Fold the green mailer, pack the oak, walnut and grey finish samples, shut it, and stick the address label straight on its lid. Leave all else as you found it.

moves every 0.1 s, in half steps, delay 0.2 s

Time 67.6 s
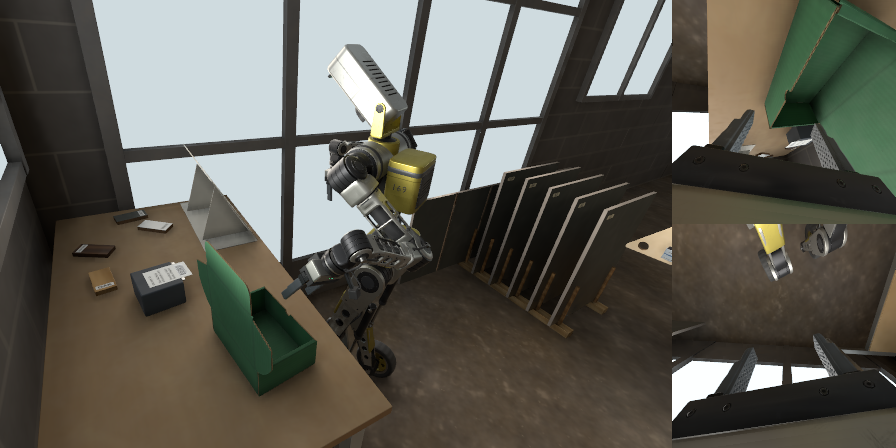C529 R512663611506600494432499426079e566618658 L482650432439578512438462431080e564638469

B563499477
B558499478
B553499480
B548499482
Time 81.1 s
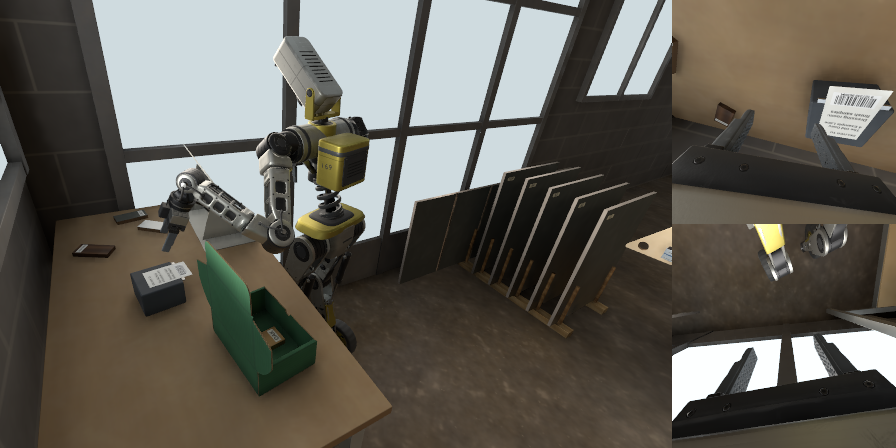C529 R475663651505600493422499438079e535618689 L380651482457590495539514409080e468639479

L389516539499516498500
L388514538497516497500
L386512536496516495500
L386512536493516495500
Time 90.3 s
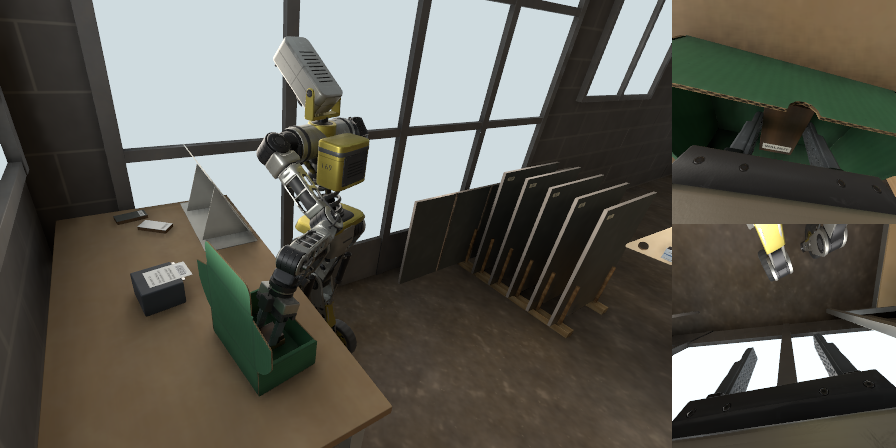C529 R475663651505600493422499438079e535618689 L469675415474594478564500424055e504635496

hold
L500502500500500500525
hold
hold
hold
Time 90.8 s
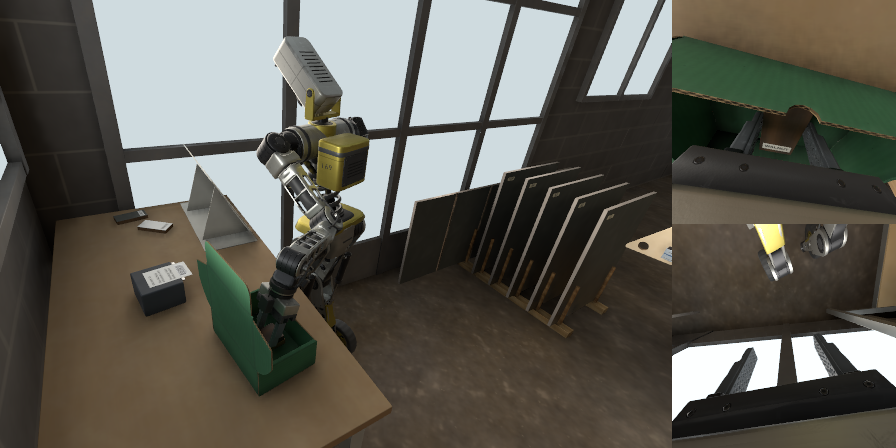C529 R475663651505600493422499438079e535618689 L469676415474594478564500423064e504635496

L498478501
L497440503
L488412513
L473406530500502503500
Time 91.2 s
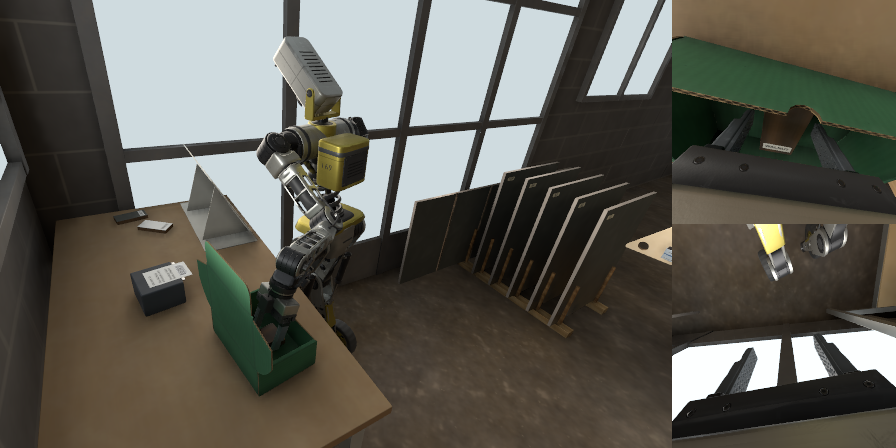C529 R475663651505600493422499438079e535618689 L469675416474594478564500423080e504635496

L455418549498504504500
L436438567498504504500
L424456578500502506500e495518512
L420470581501502507500e487524509
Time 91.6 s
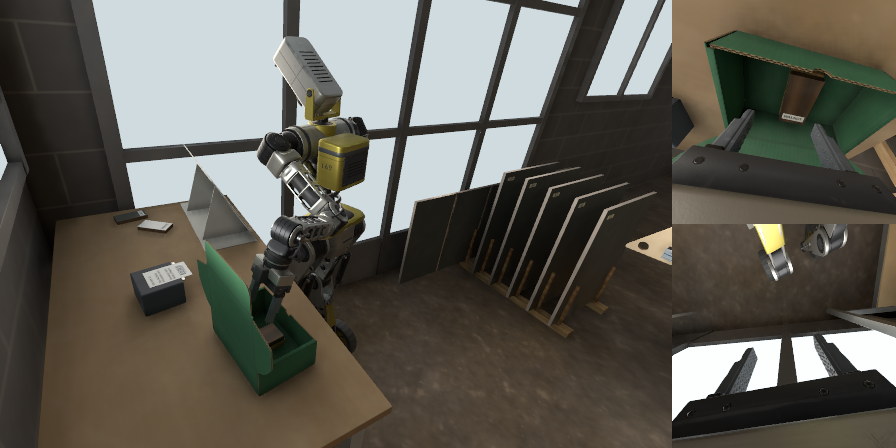C529 R475663651505600493422499438079e535618689 L463656422472593477563500423080e507630495

L415476583501504507500e481524503
L411482584502506506500
L408486581502508506500
L407492579504508507500
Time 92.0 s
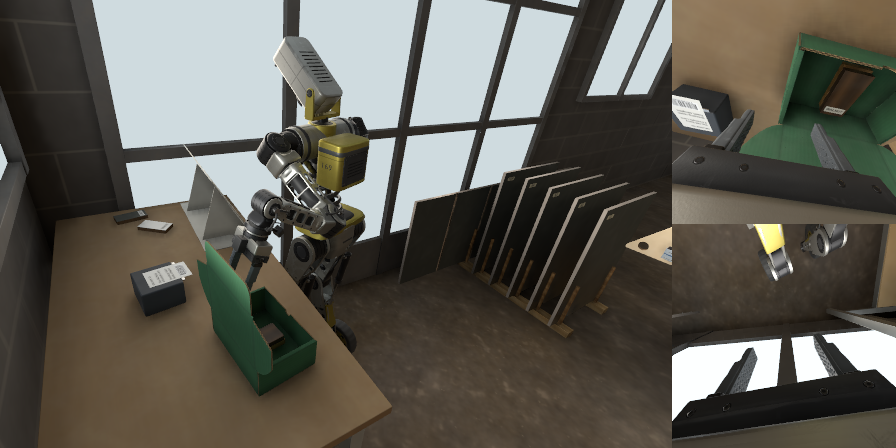C529 R475663651505600493422499438079e535618689 L446648439468592477562502421080e505634497

L404496576505510506500
L402500576505512506500
L401504571505512506500e433522470
L399508567507512505500
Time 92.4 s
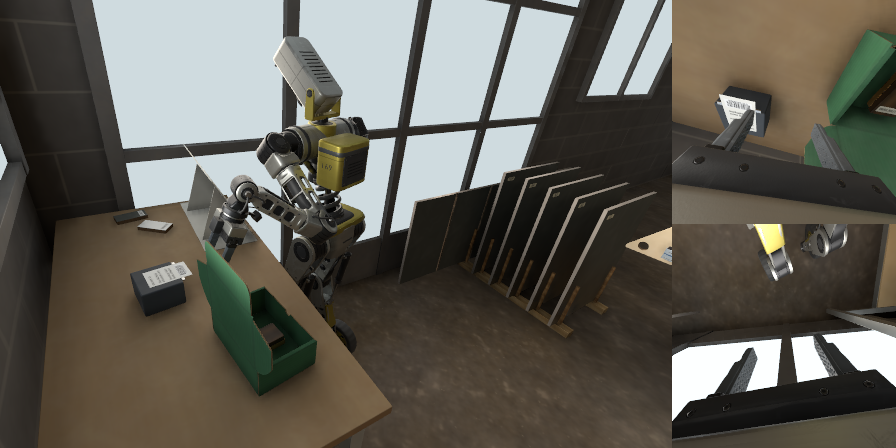C529 R475663651505600493422499438079e535618689 L425646456463591481557506418080e498638493

L397512564507514505500
L395512558504516505500e428498464
L395514555503516503500e431482456
L393518554504516502500e422482461
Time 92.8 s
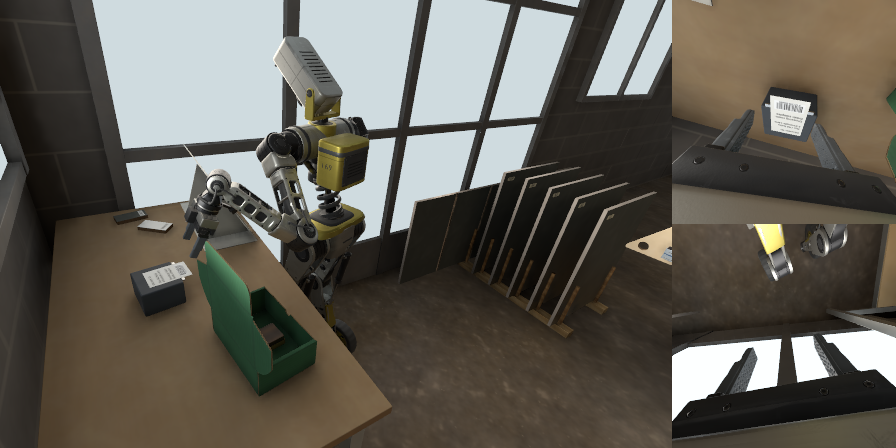C529 R475663651505600493422499438079e535618689 L403647470459590488549511413080e483642486

L392518549504516502500
L390516544503516500500
L389516542500516500500
L389516542500514500500
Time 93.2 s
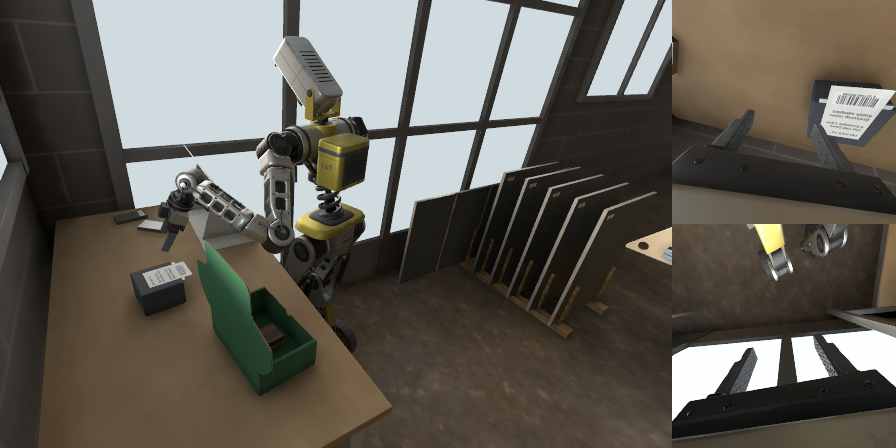C529 R475663651505600493422499438079e535618689 L380651482456590495538514409080e465639478

L394516548500510497500
L400516556499504493500
L416514574498500486500
L440506593499496477500
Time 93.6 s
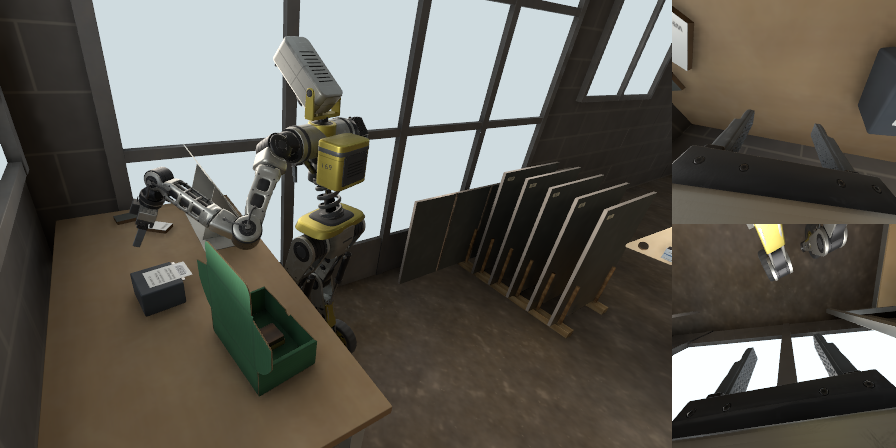C529 R475663651505600493422499438079e535618689 L356655491458591500529514405080e443634476

L467496588497490471500
L495488565495486473500
L510484549495484475500e442452521
L516484547495484475500e448456523
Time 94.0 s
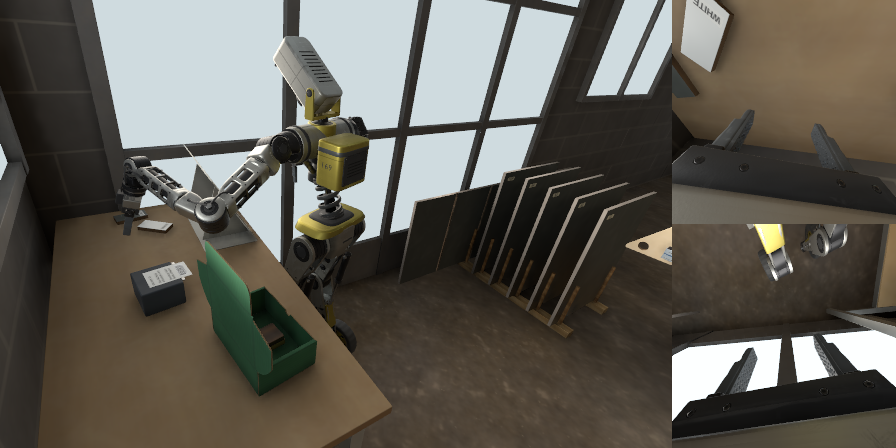C529 R475663651505600493422499438079e535618689 L342656509473596497534506406080e419622479

L515482545493484477500
L514480535493484480500e460466527
L516480525493482482500e469486529
L518480521493482485500e473504533
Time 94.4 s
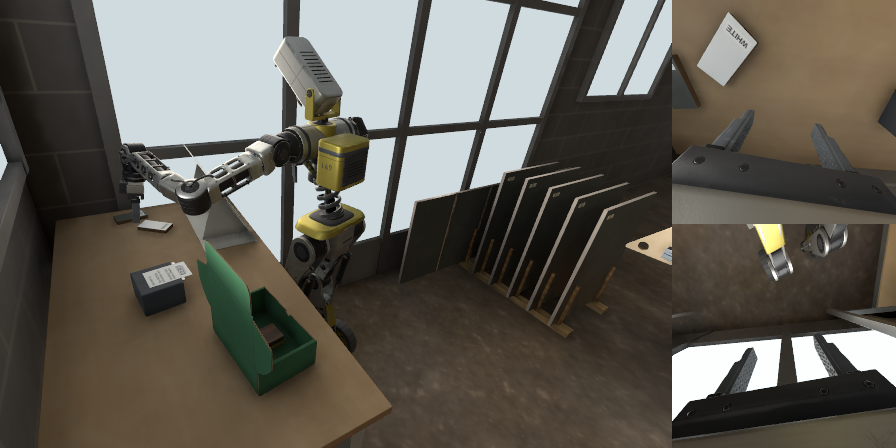C529 R475663651505600493422499438079e535618689 L345652519492599490545495411080e407612484

L518480524493484485500e475500532
L518480527491486484500e472482529
L516478525491486484500e473458520
L512478521491484487500e477452517
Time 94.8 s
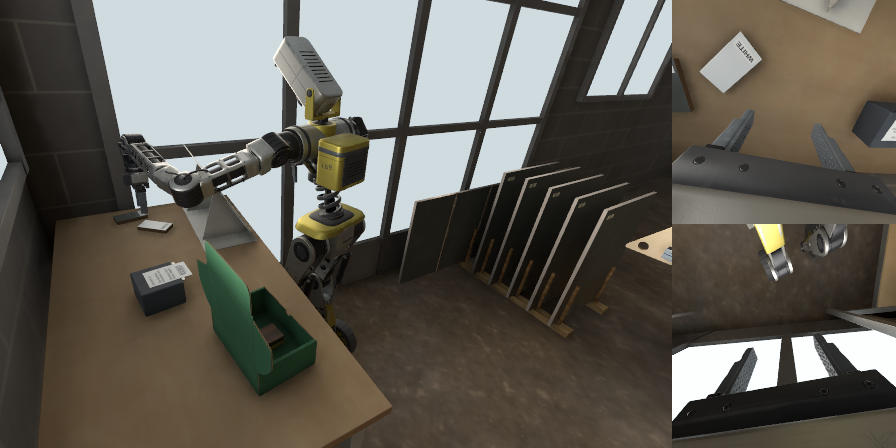C529 R475663651505600493422499438079e535618689 L348648525506599484555483418080e401610490

L511478517492482488500e482448513
L512480514491484489500e483452514
L512480514491484489500e483454517
Re500500500 L511478517491484489500e484454521
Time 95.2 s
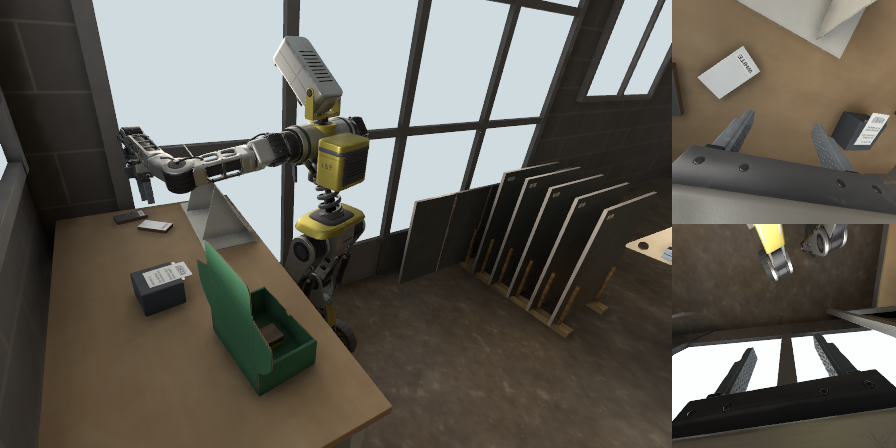C529 R475663651505600493422499438079e535618689 L351643530518596479562472427080e395601494

Re500498500 L510478518491484489500e485456523
Re500498500 L504476523487480490500e481452537
L486466546479470494500e468436577
L462464566474468504500e466438608
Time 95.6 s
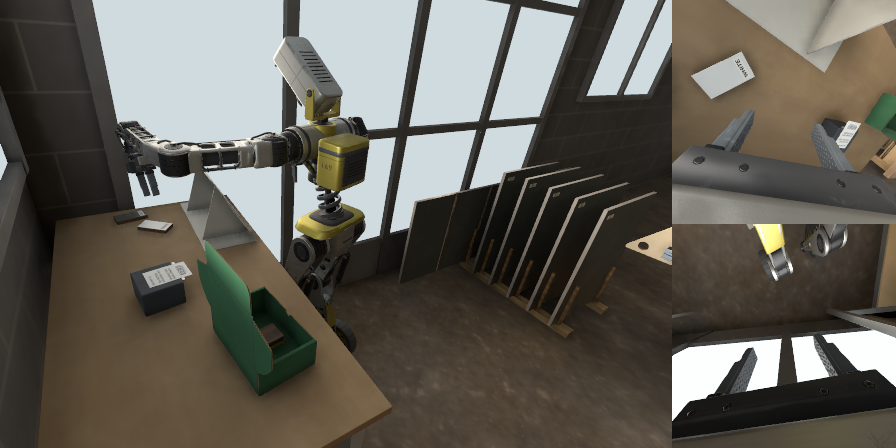C529 R475663651505600493422499438079e535618689 L354638533529592475568462437080e392591499

L433492573483488523500e473458607
L414530568496512535500
L407556563505528543500
L408570562509536545500
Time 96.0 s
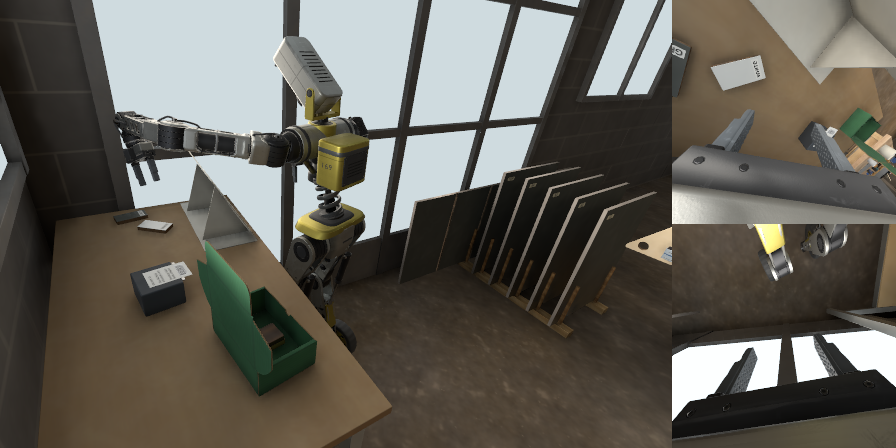C529 R475663651505600493422499438079e535618689 L346633546530590468579457456080e385580518

L414578563512540542500
L423584558514538538500
L441584545510532531500
L461570531507522520500
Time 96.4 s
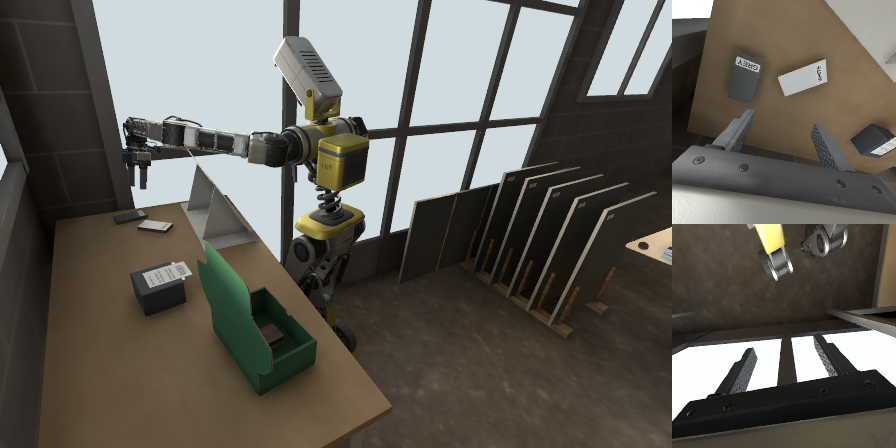C529 R475663651505600493422499438079e535618689 L326647559494595470576485437080e383584529

L482540516503512510500
L495514504
L500502500501502502500
L502502499
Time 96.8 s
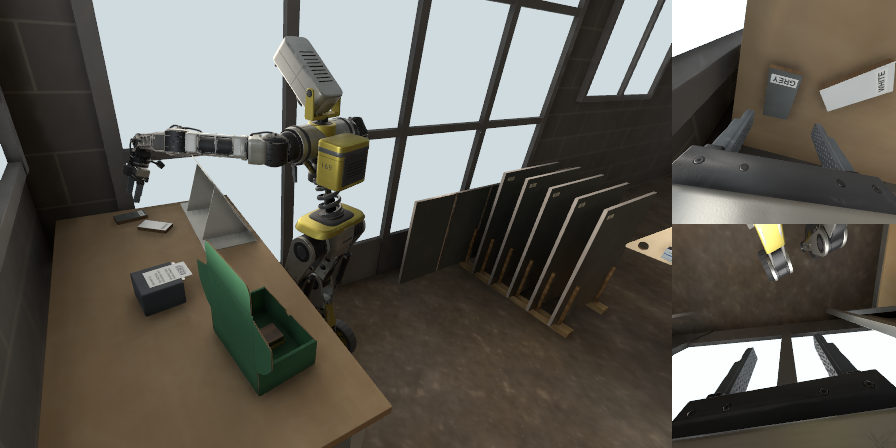C529 R475663651505600493422499438079e535618689 L317660566475594477566499425080e383590532

hold
hold
hold
L500528506495500504500
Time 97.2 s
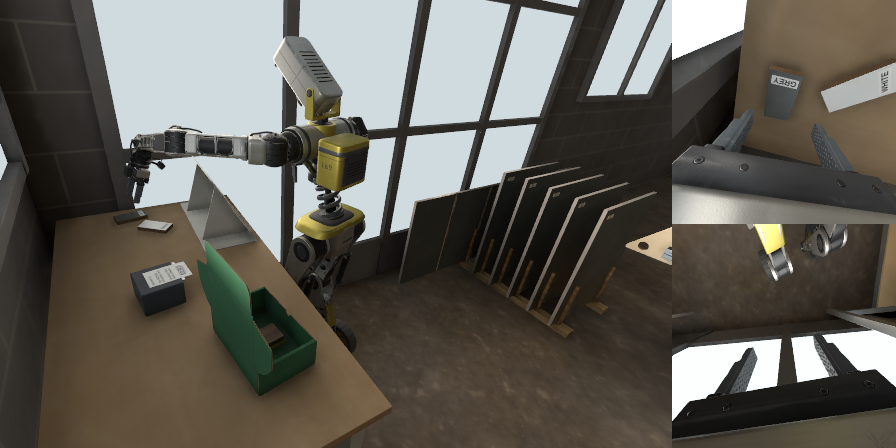C529 R475663651505600493422499438079e535618689 L317661566474594478565500424080e383590531

L499556514492500509500
L500570516492500509500
L499568511495500507500
L500560506
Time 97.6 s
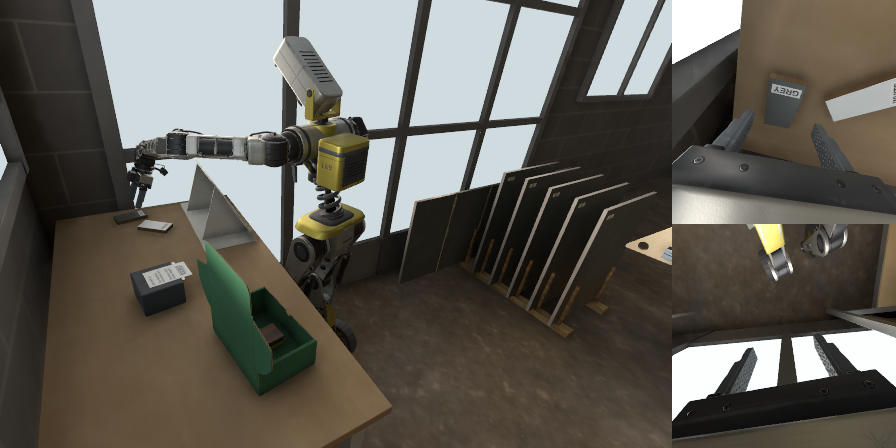C529 R475663651505600493422499438079e535618689 L317668568470592474565500424080e383593534

L500548503e504524520
L500526500e502508512
L500508500498500501500
hold
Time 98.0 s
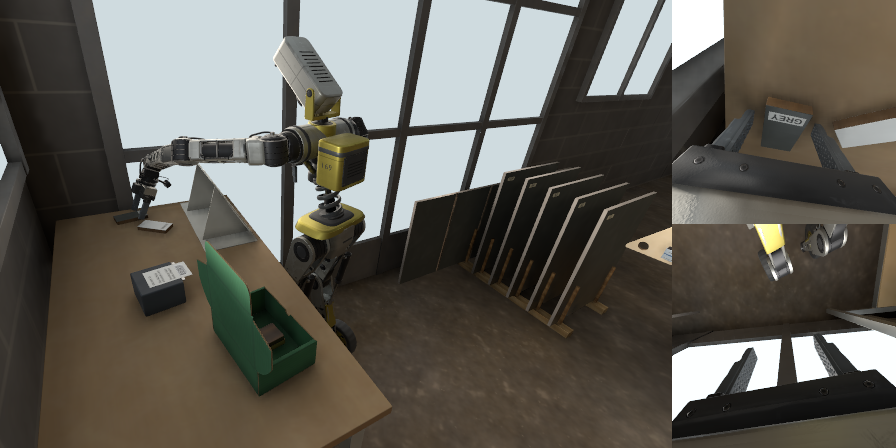C529 R475663651505600493422499438079e535618689 L317680569468591473565500424080e383600540

hold
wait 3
L502498499
hold
hold
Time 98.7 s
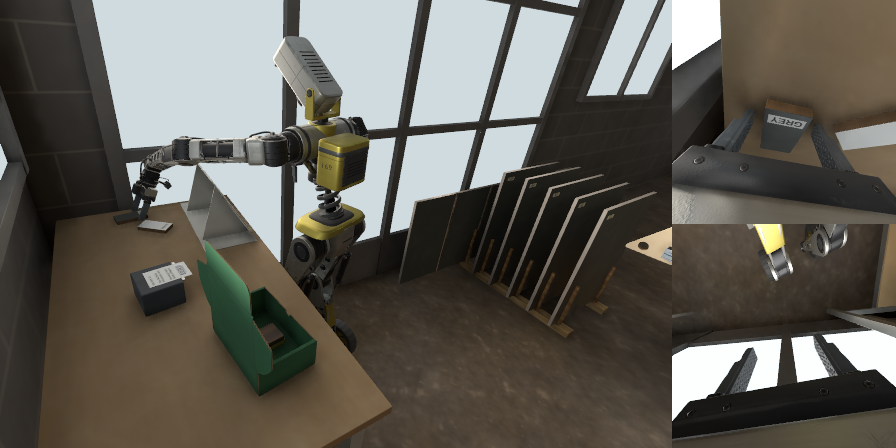C529 R475663651505600493422499438079e535618689 L317680569468591472565500424080e383601541

hold
L501500502500500500460
L501500502500500500460
L500500500500500500460
L500500500500500500460
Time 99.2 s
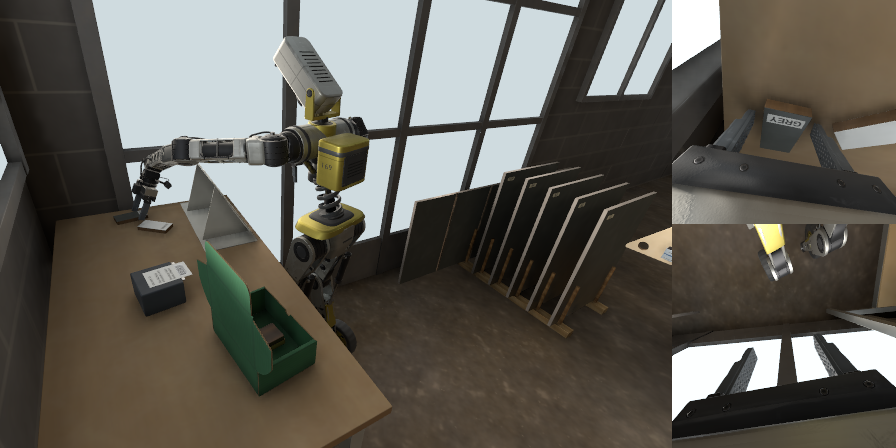C529 R475663651505600493422499438079e535618689 L317680569468591472565500424062e383600540

L500500500500500500490
L500500500500500500490
L500482500502500499490
L500446500
L507416502510504494500
L524406506526508481500
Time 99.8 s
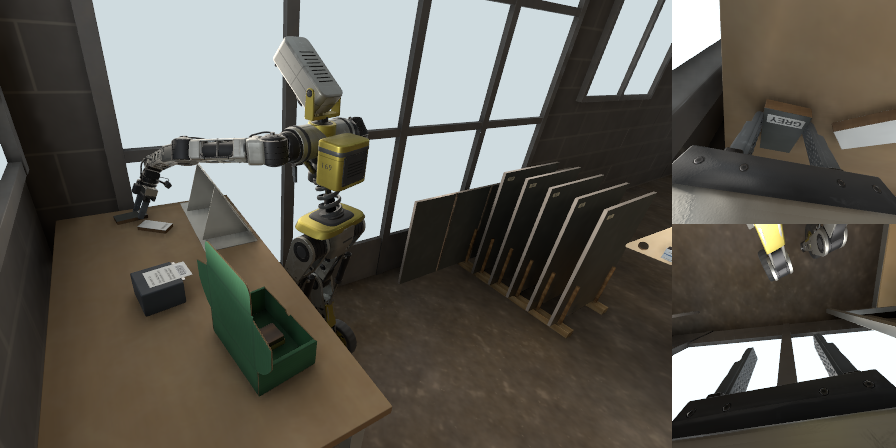C529 R475663651505600493422499438079e535618689 L317679569468591472565500424055e383600540

L535410507541514471500
L543420511551520467500
L549424514556526471500e516482413
L553422516556532476500
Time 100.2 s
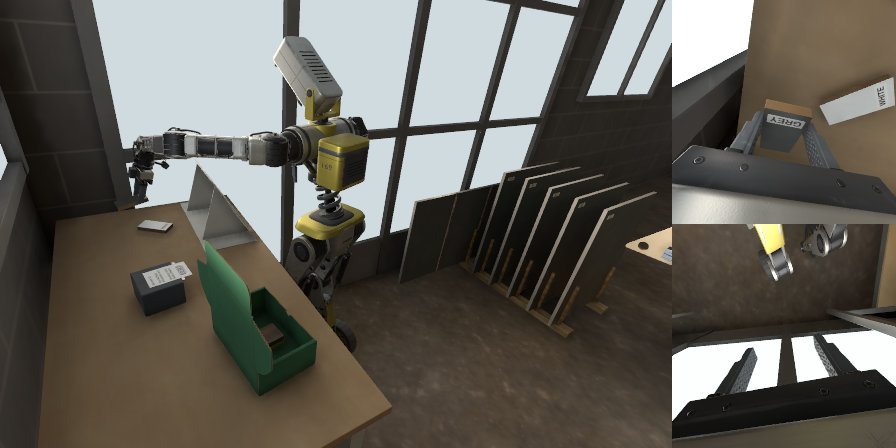C529 R475663651505600493422499438079e535618689 L321660570478597491561506421055e383590526

L555414516554536486500
L557406517553540497500
L558402519543542511500
L558404522531540524500
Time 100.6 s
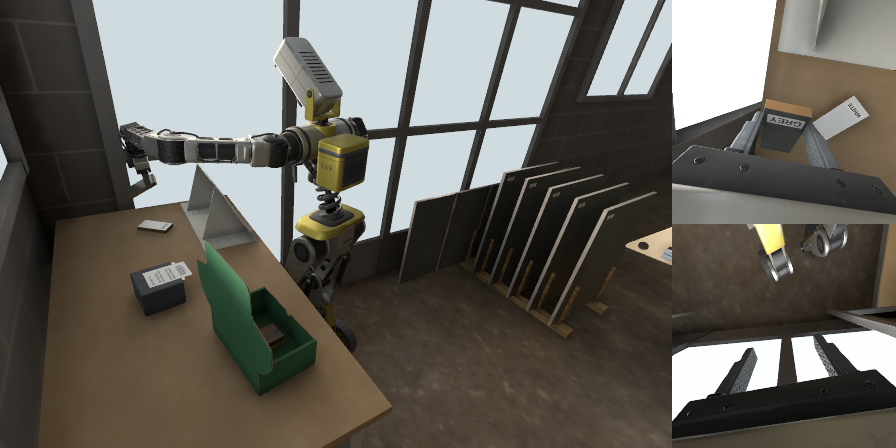C529 R475663651505600493422499438079e535619689 L332643573497594533545531416055e388588507

L556406526516536534500
L556410526501534544500
L559420529486530549500
L563428533472526550500e493466516
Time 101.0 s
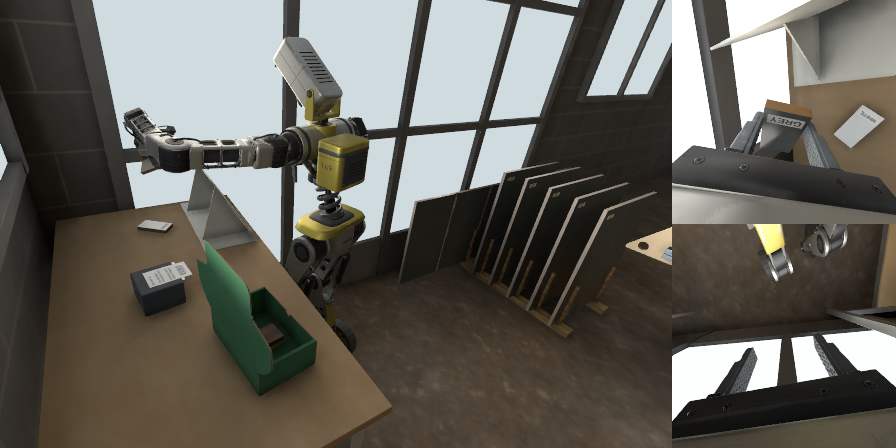C529 R475663651505600493422499438079e535619689 L345622578496584555512555417055e394587495

L569438538464524547500e483456538
L576448543460520542500e475450560
L580462545459518532500e474448577
L585470548463520524500e480442588
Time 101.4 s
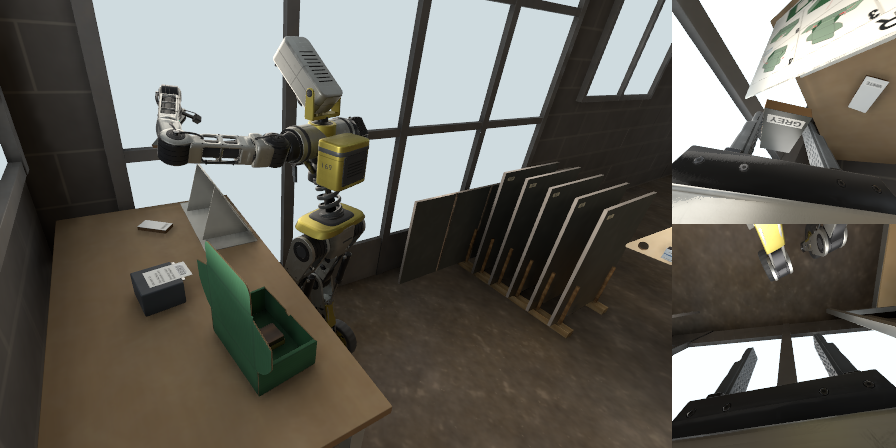C529 R475663651505600493422499438079e535618689 L358606585475588541477536410055e393581498

L587478550470522515500
L584482549482524507500
L564490538491520502500
L530498517
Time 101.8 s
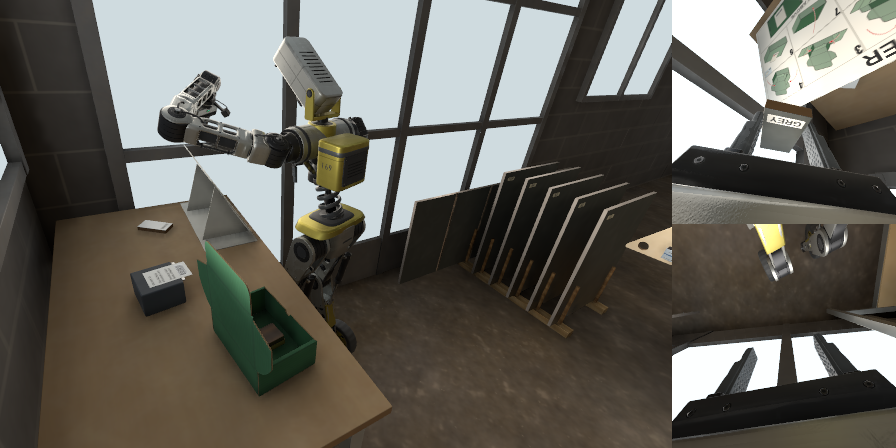C529 R475663651505600493422499438079e535618689 L377599596462590521459504409055e389569515

hold
L500500500
hold
B498500501
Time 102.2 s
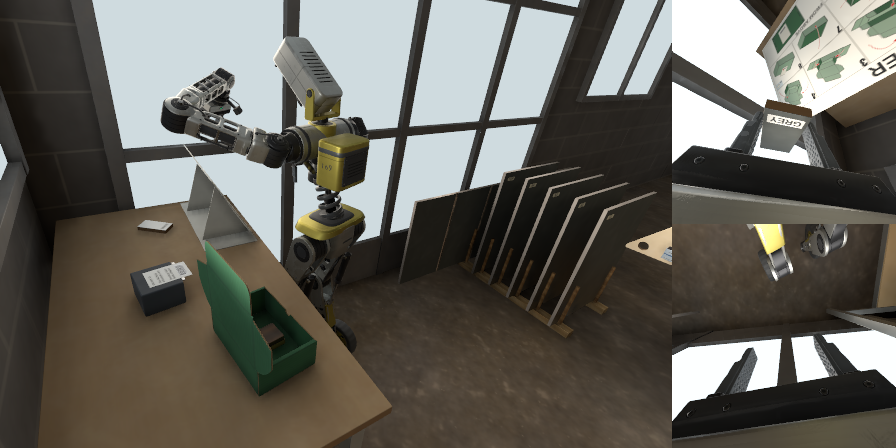C529 R475663651505600493422499438079e535618689 L385598601463591521451500413055e388566522

B492500503
B484500506
B475500509
B467500513
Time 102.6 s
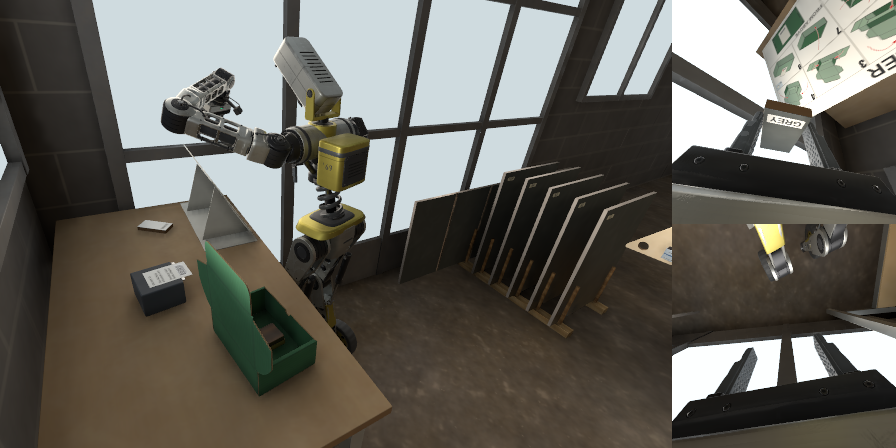C529 R476663650505600493422499437079e536618689 L386598600463591521451500413055e389566520

B460499516
B454499518
B447499520
L500498497 B442499522
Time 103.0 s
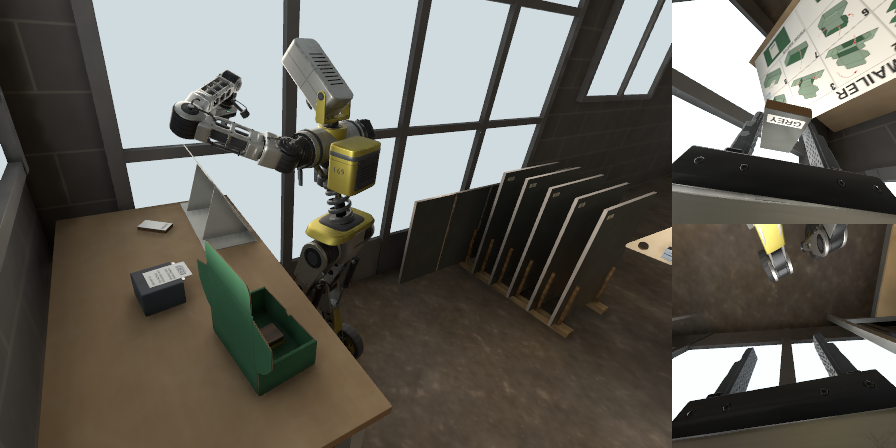C529 R483663640505600493424499434079e542618681 L395598587463591520455500411055e402566508

B438499524
B434498526
B431498527
B430498527
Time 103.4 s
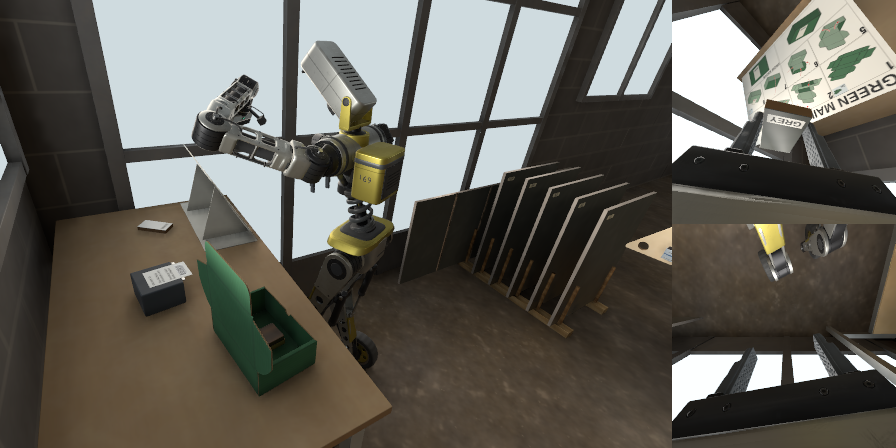C529 R498663624505600494429499430079e554618669 L414598564461591517461500408055e426566486

B430498527
B430498527
B432498527
R500500500 B434499526
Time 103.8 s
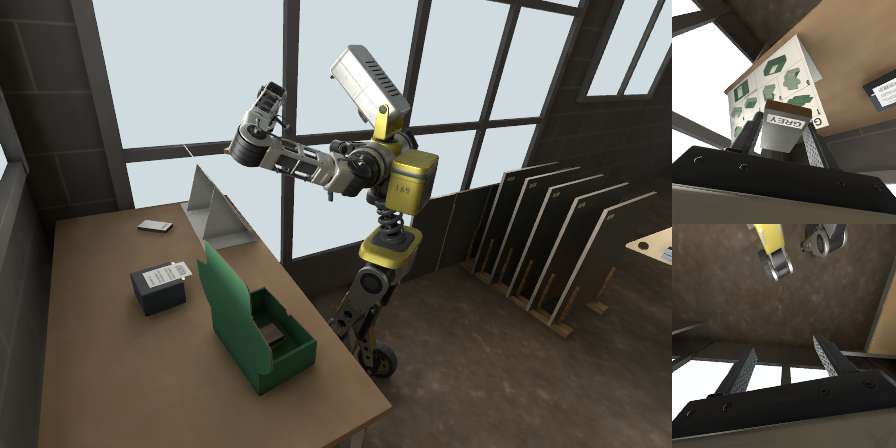C529 R518663605506600494435499424079e570618654 L439598539460591514468501405055e457566462

B438499525
B442499523
B447499521
B453499518
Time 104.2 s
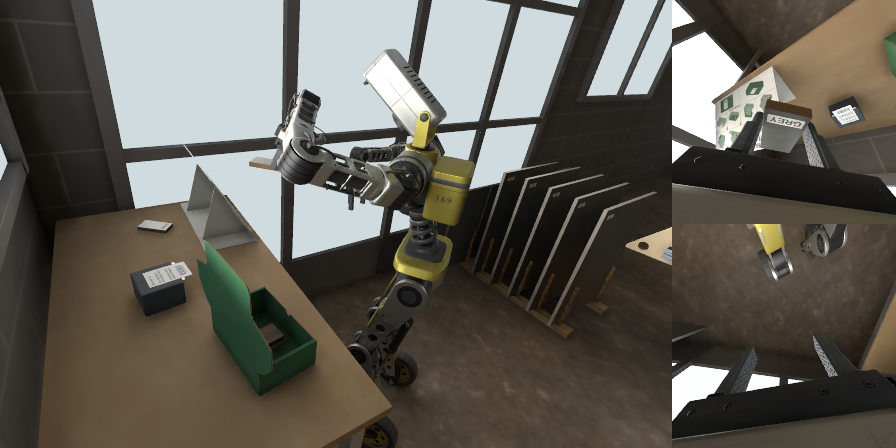C529 R538663588506600495441499419079e586618642 L465598516459591511476501403055e489566441

L499500503 B460499515
B468499512
B475500510
B483500507
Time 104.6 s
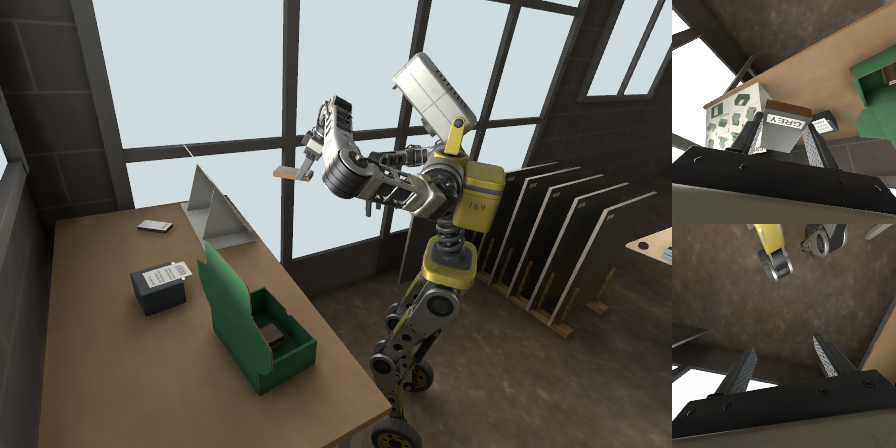C529 R554663578506600495446499416079e598618633 L484597501458590508481501402055e513566427

B492500503
hold
hold
hold
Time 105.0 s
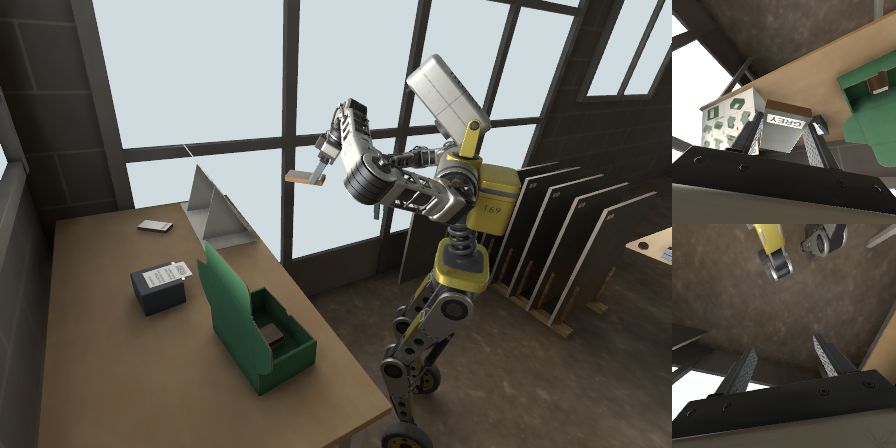C529 R560663574506600495448499415079e603618631 L492597496458590507484501401055e522566423

hold
hold
hold
hold
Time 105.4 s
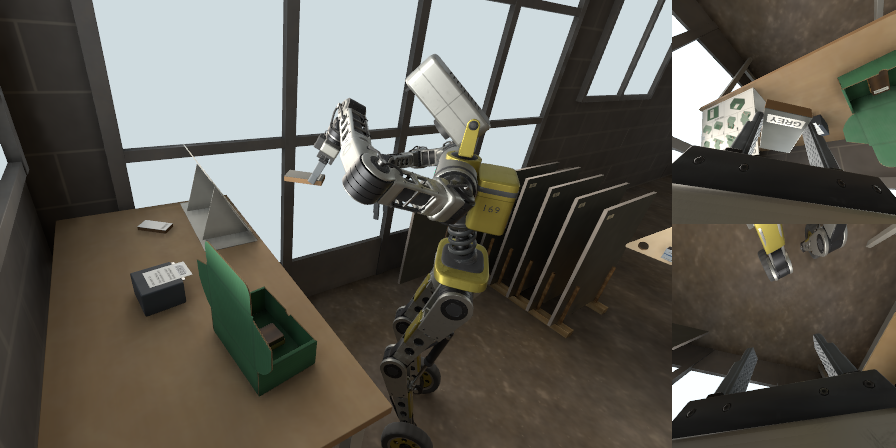C529 R560663574507600495448499415079e603618631 L492598497458591507483500401055e522566423

B502500505
B505500514
B509500524
B512500533
L499500498 B515501541
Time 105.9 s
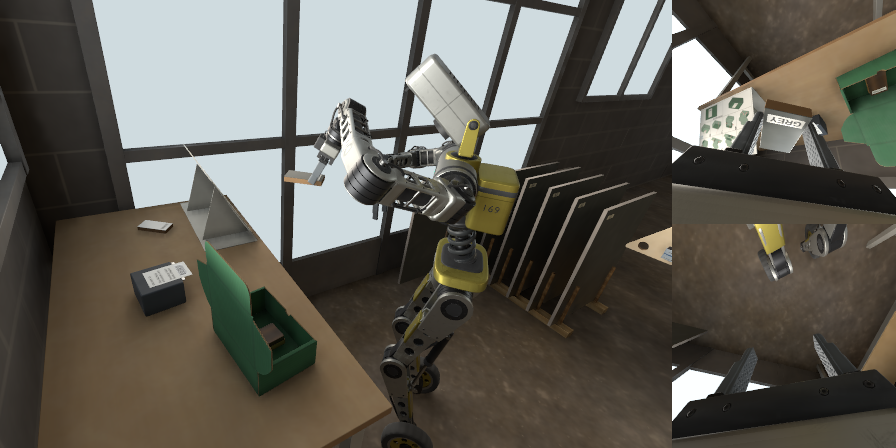C529 R558663573507600495449499414079e600618631 L491598495458591507485500401055e522566422

B518501549
R498500499 B521501556
R498500498 B523501563
L500500500 B524502568
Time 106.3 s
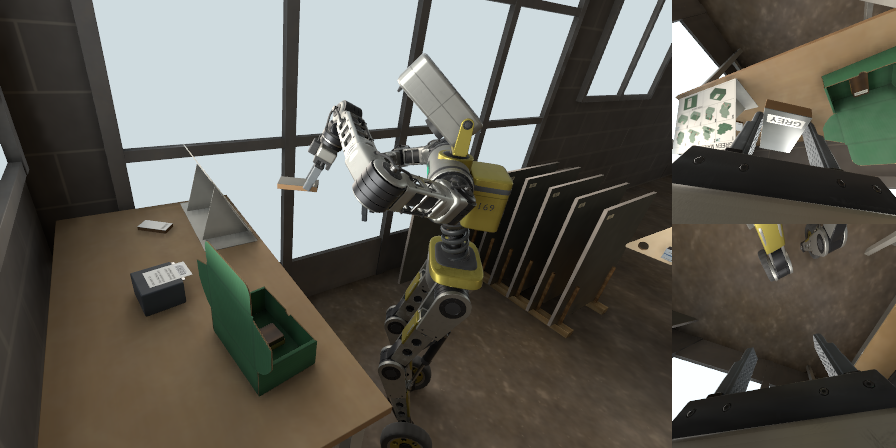C529 R544663568507600496460499408079e579618630 L487598482458591502497500400055e527566413

B526502573
B528502577
L500500498 B529502579
B529502580
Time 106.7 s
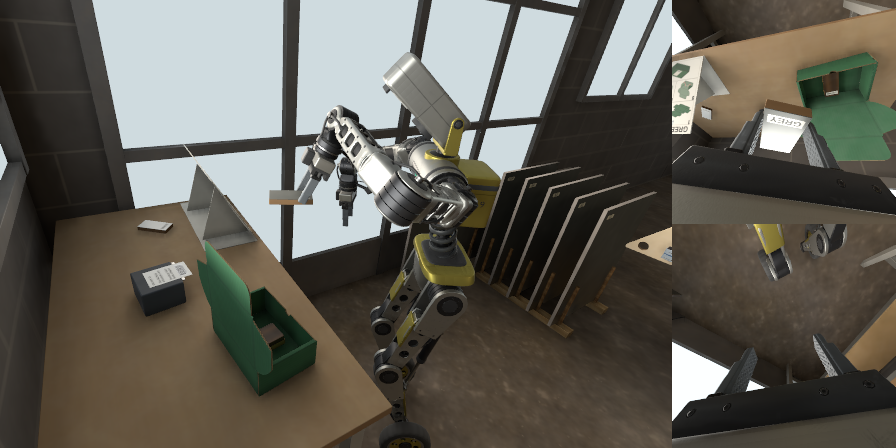C529 R523663555508600498479499402079e544619623 L485598459458591493518500402055e538566400

B529502581
B529502581
B528502579
B527502575
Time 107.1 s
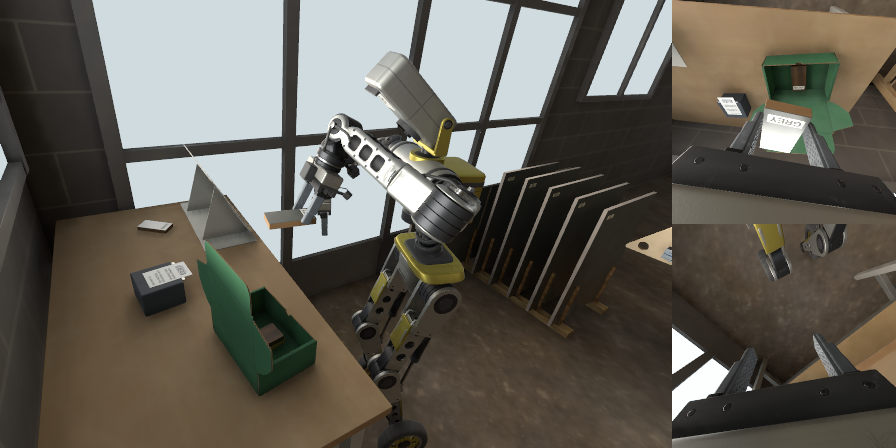C529 R501663535508600500504499400079e505619606 L488598432461591483541500409055e554566388

B526502571
B524502567
B522501561
B519501554
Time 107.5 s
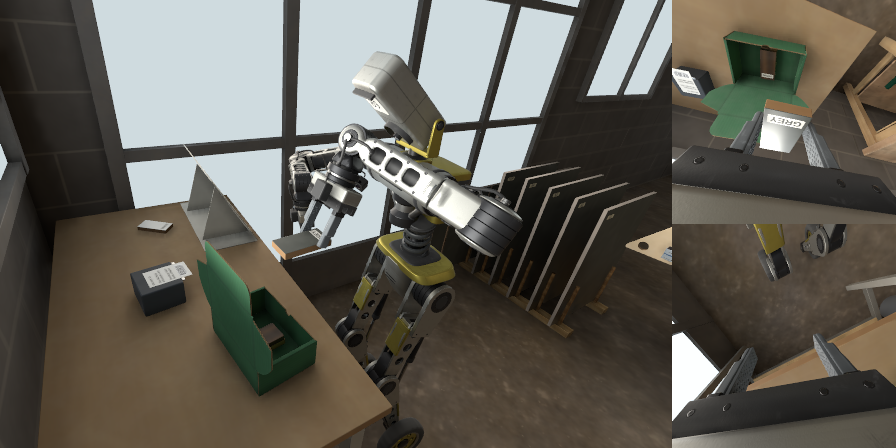C529 R486663511508600502527499404079e474619581 L496598408466591475561501421055e571566380

L499500502 B517501546
L499500502 B514501538
B511500530
L499498502 B507500521
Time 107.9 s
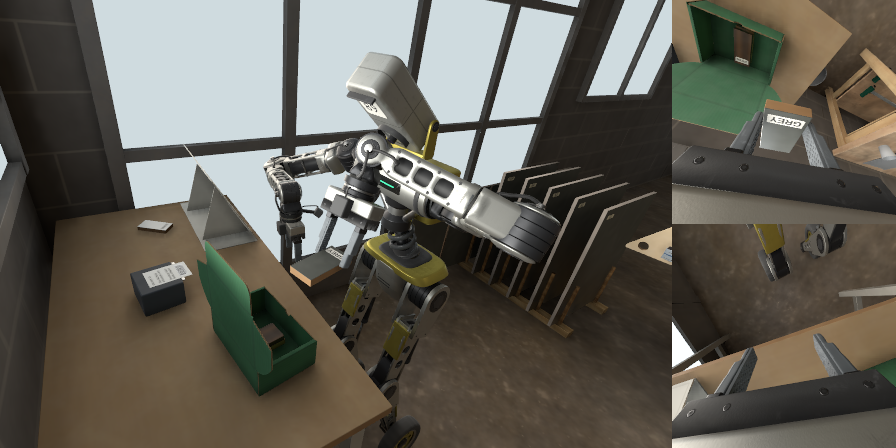C529 R479663492508600503542499409079e455619559 L506598393471591469573500432055e584566377

R500500503 B504500511
R500500503
hold
L499500502
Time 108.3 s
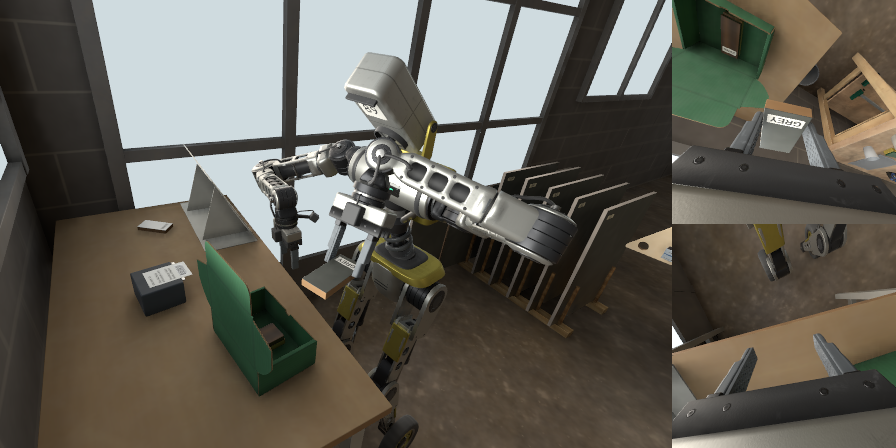C529 R477663484508600504548500412079e448618549 L510598387473591467578500437055e589566377

hold
L500500500
hold
hold
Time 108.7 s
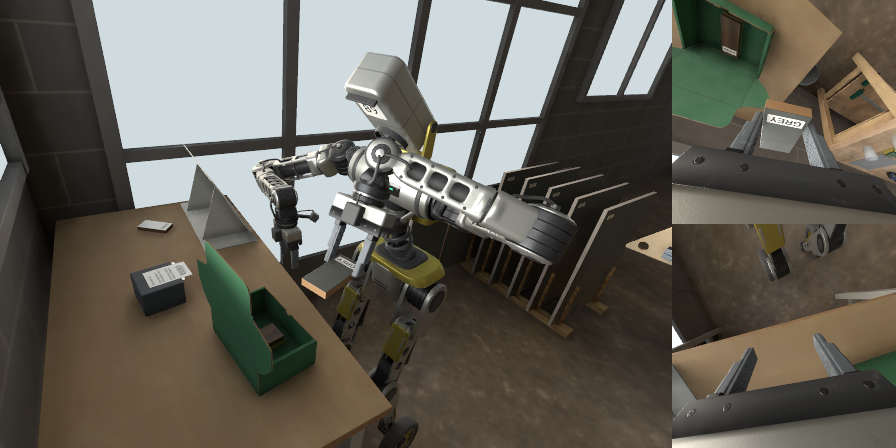C529 R477663484508600503548499412079e449618550 L510598387473591467578500437055e589566377

L480524517500504500500
L459552536500506500500
L445568550500508500500
L441572555500510500500
L441576555500510500500
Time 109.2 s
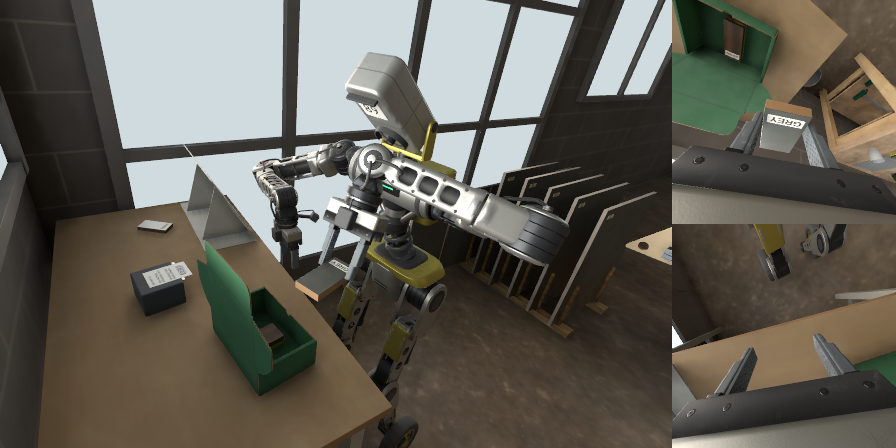C529 R477663484507600503548499412079e449618550 L506603390472591468576500435055e584567376

L439576554500510500500e427518512
L439576554500510500500e426518517
L440574556500510503500
L441574555500510503500
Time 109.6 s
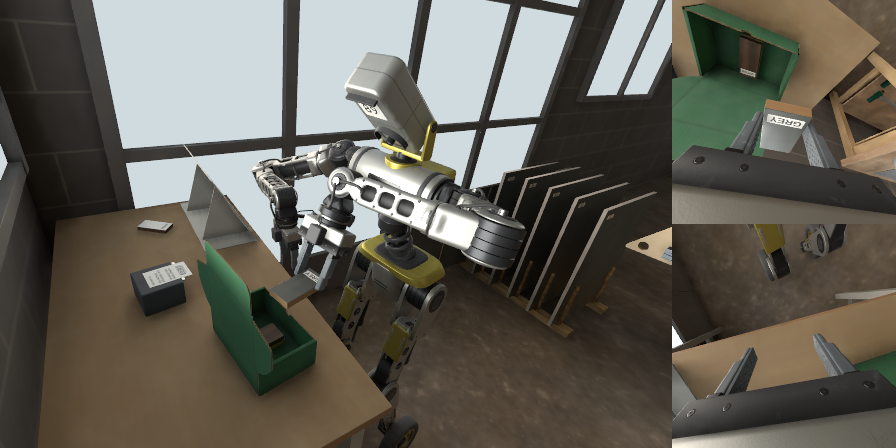C529 R477663484507600503548499412079e449619550 L493620402471591470571500430055e568571378

L441576552500510500500
L444582545500508500500
L451586534500508500500e444546529
L464584515e466540519
